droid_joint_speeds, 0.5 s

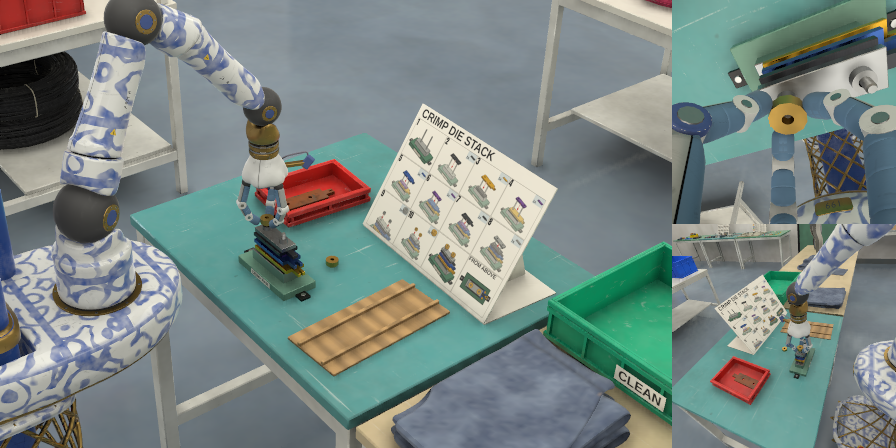R joints -28 24 -27 119 17 40 131, 454 36 127, 1 0 -100, -77 -63 -1, 25, tips 0 -18 146, 17 14 146, -19 10 146. Torso joints 548. Base. Camera -522 -1468 1279, 51 66 -55, 80 -60 1

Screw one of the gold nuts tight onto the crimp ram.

[0.45, -0.06, 0.51, 0.01, -0.31, -0.04, -1.96, 0.75, 0.000, -0.011, 0.000, 0.010, 0.003, 0.003, -0.003, 0.002, 0.000, 0.000, 0.000, 0.000, 0.000]
